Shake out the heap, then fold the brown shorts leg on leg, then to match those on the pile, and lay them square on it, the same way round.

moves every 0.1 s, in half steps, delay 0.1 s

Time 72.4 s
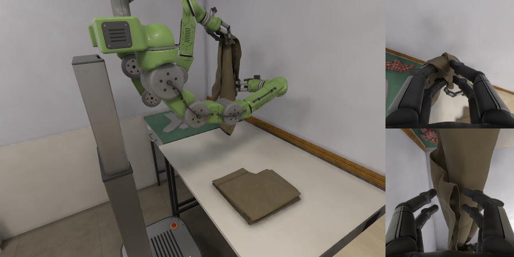C526 R569575537451514586413500450050t518467647i518533647m482533647r482467646e534578445 L549512543574554539560471426000t519504647i518488647m482495647r482510648e480552512

hold
hold
hold
hold
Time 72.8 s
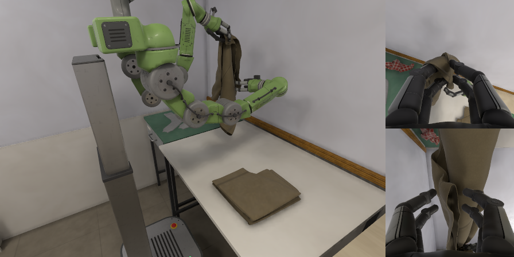C526 R569575537451514586413500450050t518467647i518533647m482533647r482467646e534578445 L549512543574554539560471426000t519504647i518488647m482495647r482510648e480552512

hold
hold
hold
hold
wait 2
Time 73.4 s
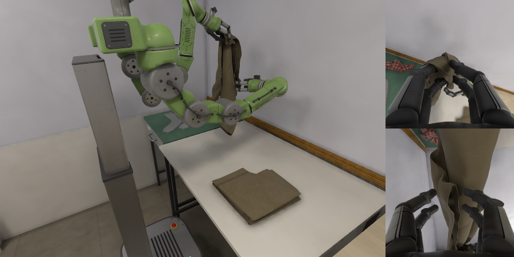C526 R569575537451514586413500450050t518467647i518533647m482533647r482467646e534578445 L549512543574554539560471426000t519504647i518488647m482495647r482510648e480552512

hold
hold
hold
hold
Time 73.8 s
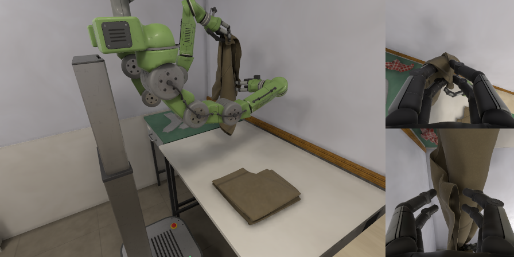C526 R569575537451514586413500450050t518467647i518533647m482533647r482467646e534578445 L549512543574554539560471426000t519504647i518488647m482495647r482510648e480552512

hold
hold
hold
hold
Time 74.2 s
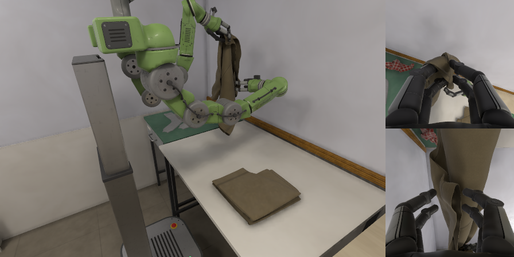C526 R569575537450514586413500450050t518467647i518533647m482533647r482467646e534578445 L549512543574554539560471426000t519504647i518488647m482495647r482510648e480552512

R494498503
R493498507
R491498511
R490498515
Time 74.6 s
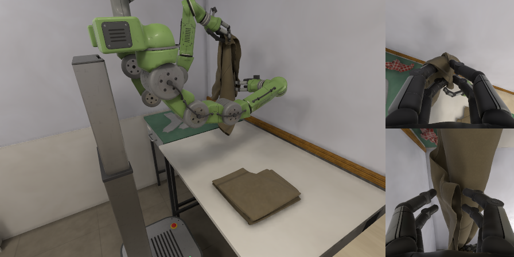C526 R569575538450514586413500450050t518467647i518533647m482533647r482467646e533578445 L549512543574554539560471426000t519504647i518488647m482495647r482510648e480552512

R492498517
R494498517
R496498519
R496498519
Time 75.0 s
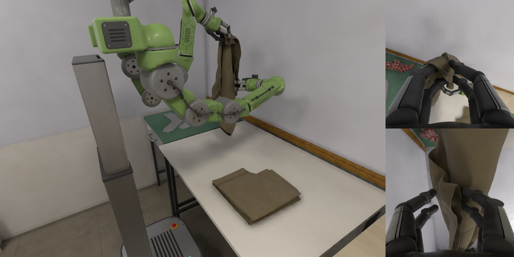C526 R567575542450514586414500450050t518467647i518533647m482533647r482467646e533577447 L549512543574554539560471426000t519504647i518488647m482495647r482510648e480552512

R496496517
R496498513
hold
R498498500
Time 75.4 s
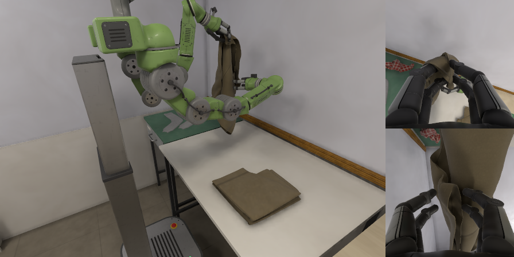C526 R567575546450514586414500450050t518467647i518533647m482533647r482467646e534576450 L549512543574554539560471426000t519504647i518488647m482495647r482510648e480552512

R498498498
hold
hold
hold
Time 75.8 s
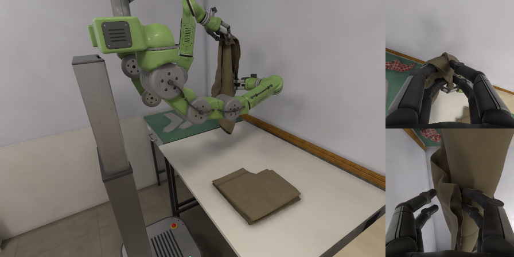C526 R567575546450514586413500450050t518467647i518533647m482533647r482467646e534576450 L549512543574554539560471426000t519504647i518488647m482495647r482510648e480552512

hold
hold
hold
hold
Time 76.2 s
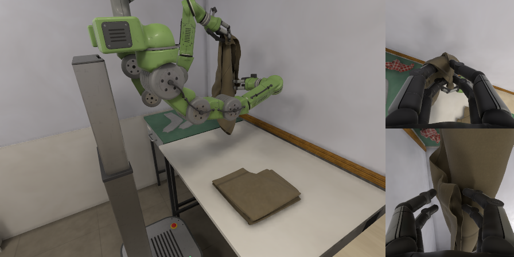C526 R567575546450514586413500450050t518467647i518533647m482533647r482467646e534576450 L549512543574554539560471426000t519504647i518488647m482495647r482510648e480552512

hold
hold
hold
hold
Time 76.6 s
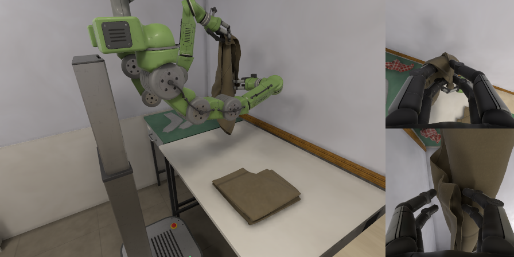C526 R567575546450514586413500450050t518467647i518533647m482533647r482467646e534576450 L549512543574554539560471426000t519504647i518488647m482495647r482510648e480552512

hold
hold
hold
hold
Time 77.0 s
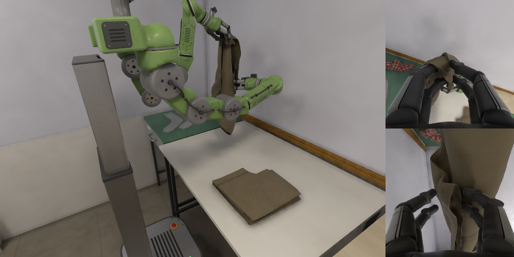C526 R567575546450514586413500450050t518467647i518533647m482533647r482467646e534576450 L549512543574554539560471426000t519504647i518488647m482495647r482510648e480552512

hold
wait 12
Rt500501500i500499500m500499500
R493498495t500505500i500495500m500495500r500505500
R491498493
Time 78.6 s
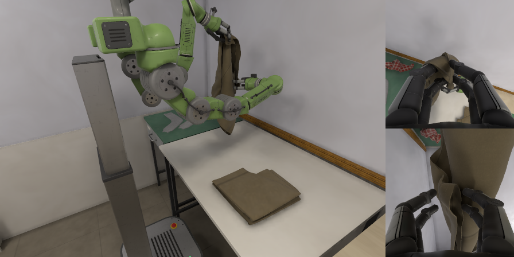C526 R567575546450514586413500450049t518468647i518533647m482532647r482468646e534576450 L549512543574554539560471426000t519504647i518488647m482495647r482510648e480552512

R489498493t500506500i500495500m500494500r500505500
R489498493t500506500i500495500m500494500r500505500
R489500495t500506500i500494500m500494500r500505500
R490500497t500506500i500495500m500494500r500505500
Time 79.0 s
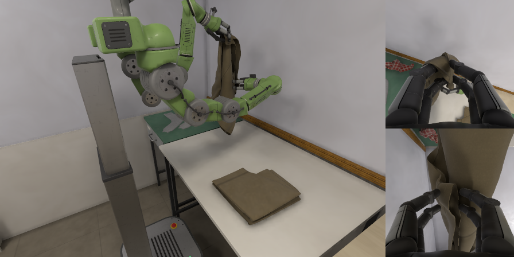C526 R566575545451514586413500450034t518476647i518526647m482525647r482474646e532578449 L549512543574554539560471426000t519504647i518488647m482495647r482510648e480552512

R490500497t500506500i500495500m500494500r500505500
R492500497t500506500i500495500m500494500r500505500
R492500497t500506500i500495500m500494500r500505500
R492498497t500506500i500494500m500494500r500505500
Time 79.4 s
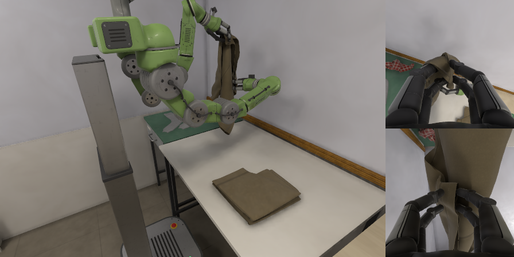C526 R564576545451514586413500450021t518483647i518520647m482518647r482480646e531579449 L549512543574554539560471426000t519504647i518488647m482495647r482510648e480552512

R494498497t500506500i500494500m500494500r500505500
Rt500506500i500494500m500494500r500505500
Rt500506500i500494500m500494500r500505500
Rt500506500i500494500m500494500r500505500
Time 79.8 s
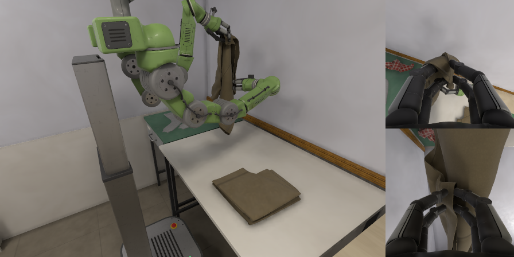C526 R563576545451514586413500450006t518491647i518513647m482511647r482486647e531580448 L549512543574554539560471426000t519504647i518488647m482495647r482510648e480552512

Rt500506500i500494500m500494500r500505500
Rt500506499i500494499m500494499r500505500
Rt500506499i500493499m500494499r500505500
Rt500503498i500497498m500494499r500506499
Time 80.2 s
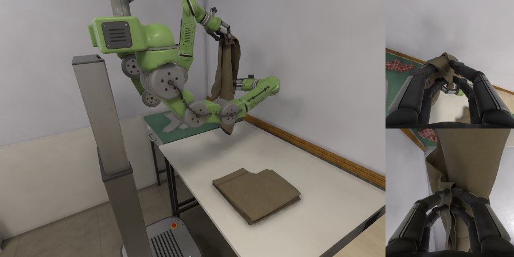C526 R564576545450514586413500450000t518495648i518511648m482506648r482490647e531580448 L549512543574554539560471426000t519504647i518488647m482495647r482510648e480552512

Ri500496498r500507499
Rm500496498r500508498
Rt500513494i500482492m500483491r500517492
Rt500522488i500469483m500469481r500529482
Rt500529482i500460473m500459470r500539472
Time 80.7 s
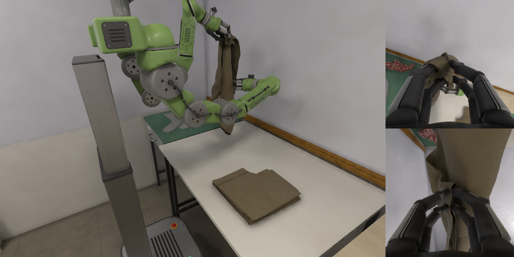C526 R563576545450514586413500450000t518495647i518510647m482507648r482491648e531580448 L549512543574554539560471426000t519504647i518488647m482495647r482510648e480552512

hold
Rm500460471r500538473
Ri500462474
hold
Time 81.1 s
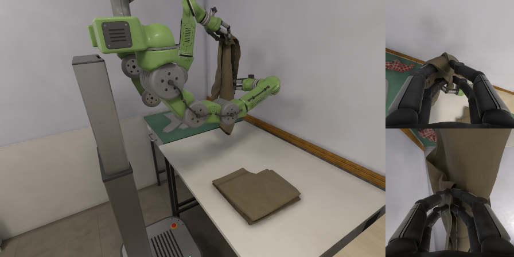C526 R564576545450514586413500450000t519497647i518508647m482506648r482492647e531579448 L549512543574554539560471426000t519504647i518488647m482495647r482510648e480552512

hold
hold
hold
hold
